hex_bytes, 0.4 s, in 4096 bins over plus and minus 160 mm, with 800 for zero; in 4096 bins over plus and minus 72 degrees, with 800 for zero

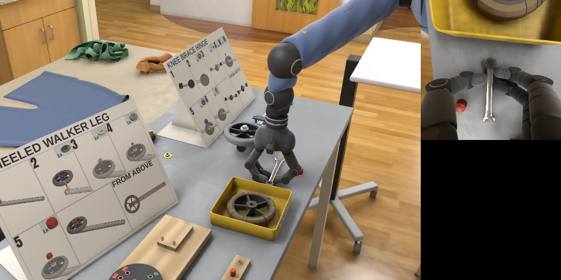R 178 761 1050, -1 100 -6, -94 1 35, 11, tips 0 -19 159, 15 14 160, -15 15 160. Base. Camera 1585, 0 51 86, 100 -1 0

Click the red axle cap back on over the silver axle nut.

80A7FF7E4800800800B6E80072B8138008E97FF8008E9805800800800
